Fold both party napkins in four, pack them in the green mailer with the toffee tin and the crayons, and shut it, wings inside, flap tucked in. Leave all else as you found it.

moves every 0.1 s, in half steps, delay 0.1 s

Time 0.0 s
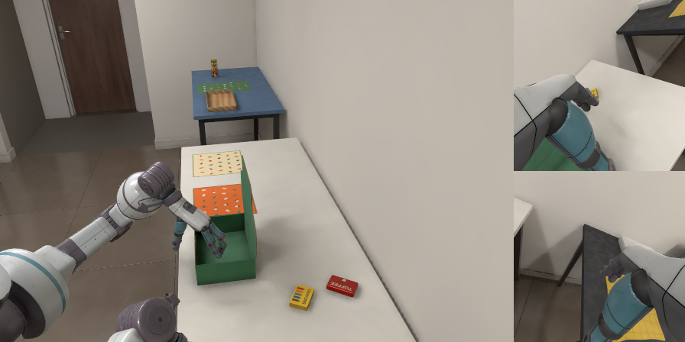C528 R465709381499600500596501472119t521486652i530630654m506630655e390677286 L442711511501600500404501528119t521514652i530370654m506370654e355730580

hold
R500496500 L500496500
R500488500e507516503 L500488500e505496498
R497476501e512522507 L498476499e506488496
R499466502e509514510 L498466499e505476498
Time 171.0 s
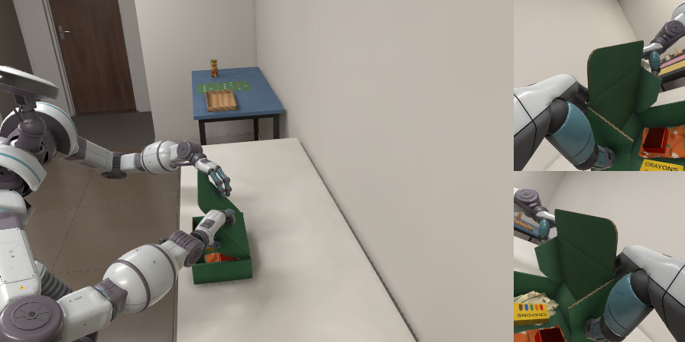C528 R458720540527580554542440567061t523517653i534600655m509598655e372673399 L454718601535580451447560560061t522483654i533401655m509401654e326727692

R489524500469480481500t499503500 L490520498534520485500
R489522500466480482500t499503499i500496499 L490520498535518488500t500499500
R488522502466482482500 L488520497535518488500t499501500
R486528503468486479500t500499500 L486526497536516484500
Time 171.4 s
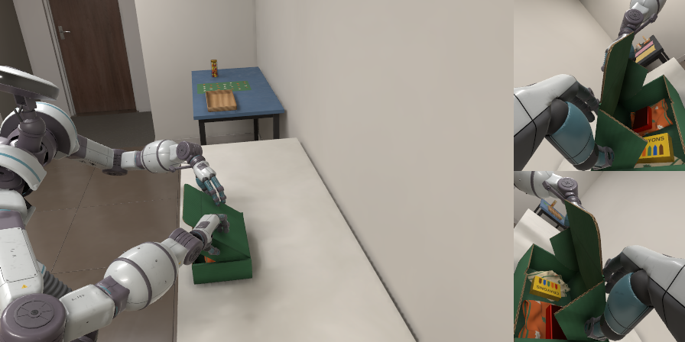C528 R455726539532585541524451584059t522519654i533598655m509598655e374672400 L451724601539585465463549579059t522481653i533401655m509401654e329723695

R483536504470488473500t500498500 L483534493534512479500
R481544503471490469500 L481538493529510475500t500501500
R491512501483494484500 L493508497516506487500
R509462499496498505500i501498501 L509460504502504505500
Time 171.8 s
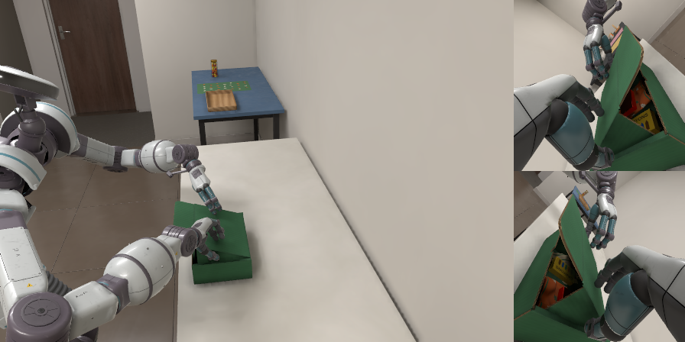C528 R452733539545585526507467594059t521518653i533597654m509598655e375674402 L448731601549586482477532592060t521481653i533401655m509401654e329721696

R527424498504504517500i501499501 L529426507493498517500
R538416496506510522500i500501501 L541424510491494522500
R540412497509524521500t500496500i500506500m500504500 L558434510493494523500
R538408496511540515500t500493500i500509500m500507500 L575446513497500523500
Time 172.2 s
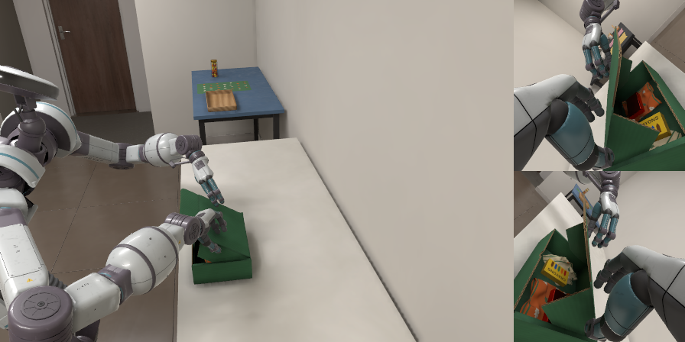C528 R456721539539589525512468594059t521518653i534596655m509598655e378669402 L452720602542589481473532591060t522482653i533401655m509401654e338716696

R529412498510548513500t500490500i500511500m500509500 L584464510502506522500
R523414503509552510500m500507500 L590476508504508523500
R506420522509554510500 L587494498504508523500
R490426541510554508500 L584510490504510523500
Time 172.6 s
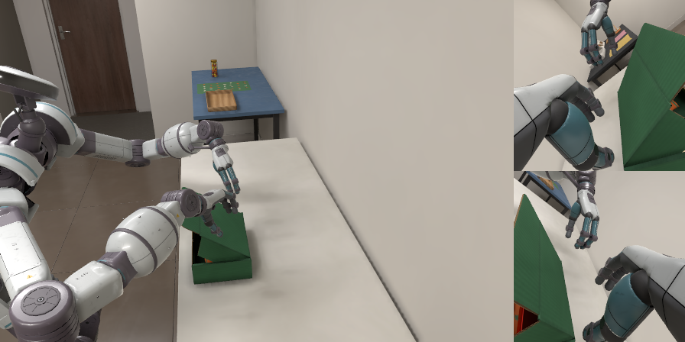C528 R462703538536591519544465583077t521509653i534607655m509607655e381667404 L468711604526595480471527592060t522482653i533401655m509401654e359710689

R469434563510554508500 L579528480506510524500
R454440577510554508500 L576540472506510524500
R444446585510552508500 L569548467506508524500
R441450588507552509500e616502637 L565552466504508521500
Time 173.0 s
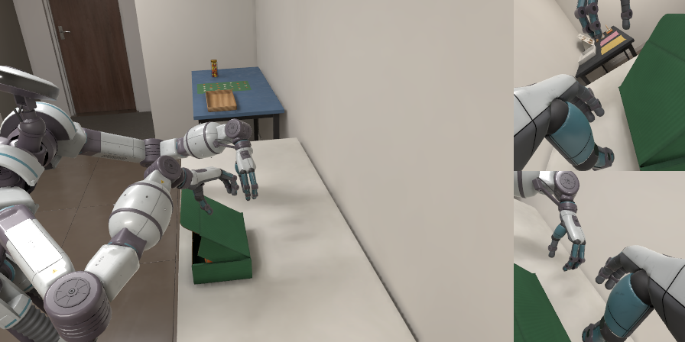C528 R457689549535593512575465556080t521508653i534608655m509608655e395671416 L484716601507598482474519594060t522482653i533401655m509401654e380705674

R436468591505548509500e612498657 L553558465504508517500
R433490594505542509500e598506666 L533566466505506515500
R428512594504538506500e580504666 L514574465504504512500
R429520592504536506500e571470657 L508572462503504510500
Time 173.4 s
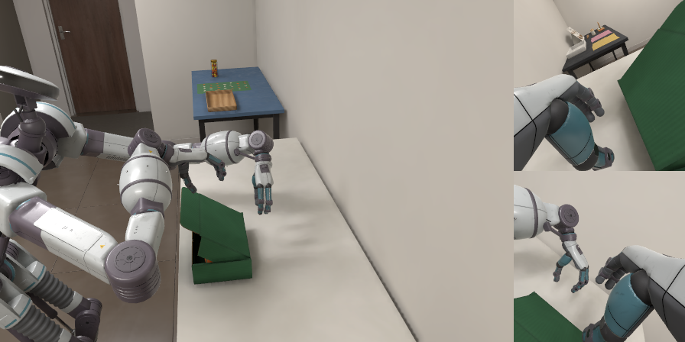C528 R446682564532594506590467529080t521508653i534608655m509608655e416673446 L494726594492598484477514596060t522482653i533401655m509401654e393701659

R445516567502524505500e546458611 L502552473502502505500
R475508531499510502500e520474551
R494500504 L501500498
hold
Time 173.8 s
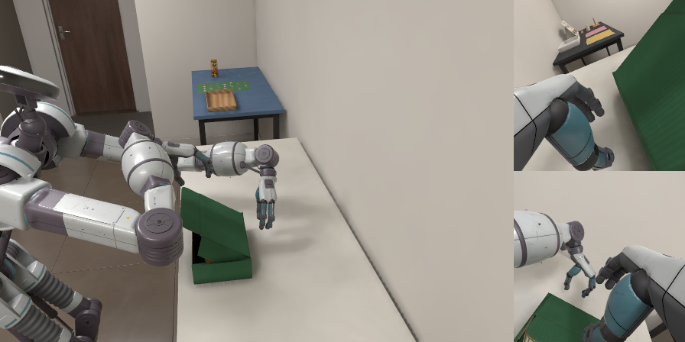C528 R434685580530595503595470508080t521508653i534608655m509608655e426668469 L495739589485598486478511597060t522482653i533401655m509401654e395703652

hold
hold
hold
R499500502 L499498502
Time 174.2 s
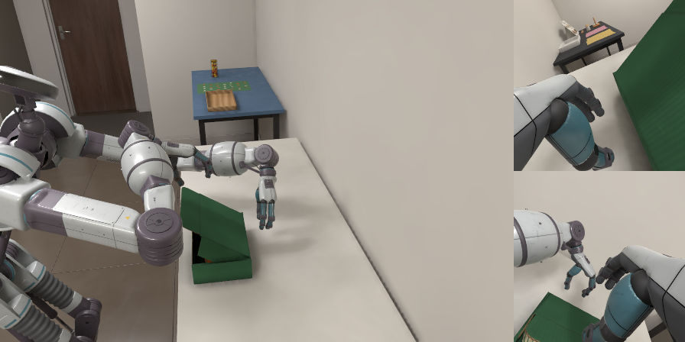C528 R434685579530595503595470508080t521508653i534608655m509608655e426667469 L495739588486598486478511597060t522482653i533401655m509401654e395703652

L497496501
hold
L500500500
R499500502
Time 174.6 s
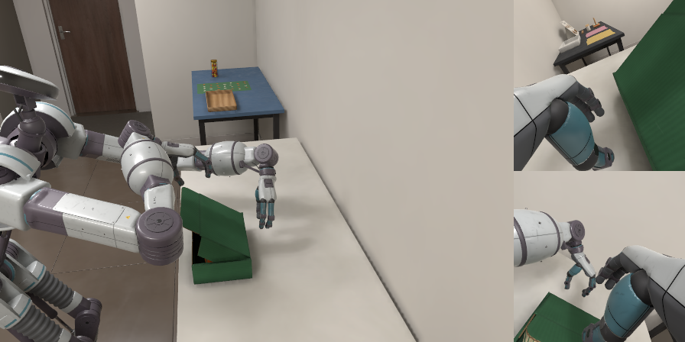C528 R434685580530595503595470508080t521508653i534608655m509608655e426667469 L495738588486598486478511597060t522482653i533401655m509401654e395703652

R496506500 L494506498
R486524499500498496500e501488492 L475520492
R476542495501498492500e501476486 L455534489500498500500
R474548494502498490500e501470487 L449536488
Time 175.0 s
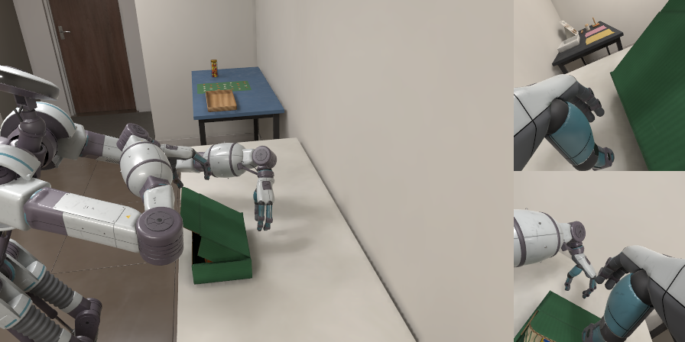C528 R432688580531595503594468509080t521508653i534608655m509608655e426667469 L492741587486598486478511597060t522482653i533401655m509401654e394705653

R483542495501498492500e499476491 L455526489499498502500
R494532498e499488493 L468514494
R503526499 L478506496
R506520500 L490502498500500500500
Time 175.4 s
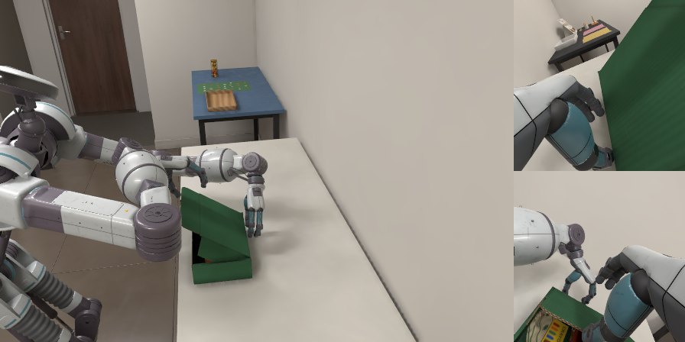C528 R429696579536593504593464510080t521508653i534608655m509608655e426662466 L483746585486598486476510597060t522482653i533401655m509401654e386712658

R504516501
R500518500
R496524499499500497500t501503500
R492530499500500496500 Li501501500
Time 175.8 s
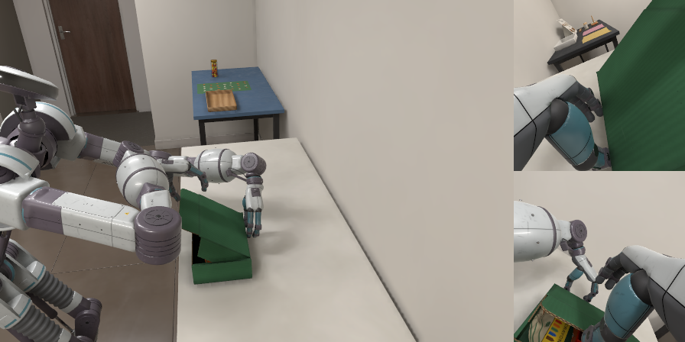C528 R429700579535593504593464510084t521504653i534608655m509608655e426664466 L483746585486598486476510597060t521482653i533401655m509401654e386712659

R492538499500500494500t501506501e499518504
R496546499502500490500t500507501e497520503 Lt502501500
R503552499501500487500t500509501e497524503
R511556500501500487500t500513501e495528502
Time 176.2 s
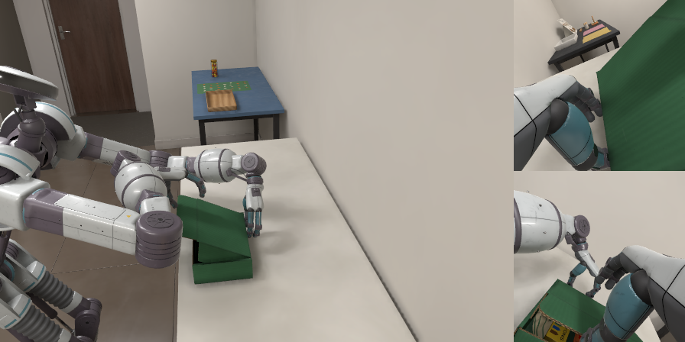C528 R427707579539592504591461510089t521498653i534608655m509608655e425668467 L483746585486598486476510597060t519482653i533401655m509401654e386712659

R523556503501502486500t500517501e495526502 Lt504501500
R535554503502502484500t501521501e495520496 Lt506502500i503501499
R542550502502500484500t501524501e490524492
R549542500501500486500t500528500e488530482 Lt508502501
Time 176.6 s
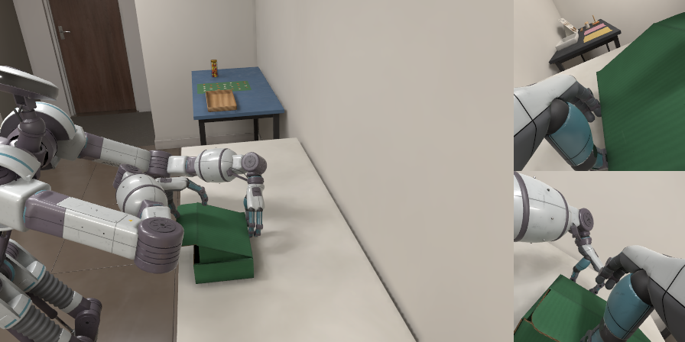C528 R428716579543590505590456509094t522494652i534608655m509608655e424673467 L484746586486598486475510596060t517481653i531401655m509401654e386712659

R549534502501500487500t500525500 Lt508502501i504501500
R546528503500500489500t500512499
R542522504501500492500t500504500 Li501500501
R532514502t501508500 Lt504500500
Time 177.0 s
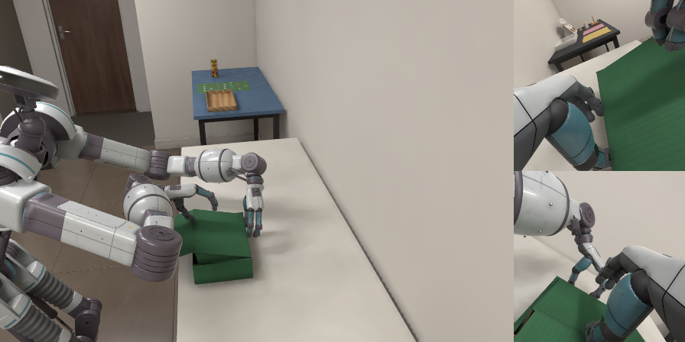C528 R438723580549587505586451509078t521509653i534608655m509608655e423677465 L483746585486598486476510597061t522483653i534402654m509401654e386712659

hold
R513504499500500494500t502518500
Rt502519500
R509496499t502521500
R505474498501500498500t502522500e504482500
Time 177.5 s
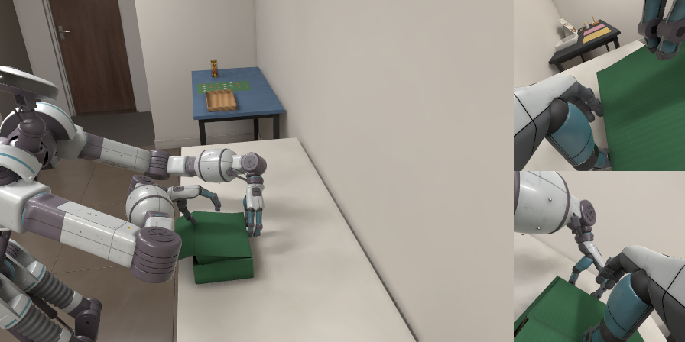C528 R440724580549587505587451509085t521502653i534608655m509608655e422678464 L483746586486598486476511596061t521483653i534402655m509401654e386712659

R501448498501500503500t502523500e507468499
R498430499500500504500e509460499
R494424500500500506500e508458501
R490416498499500508500t501508499e507456503
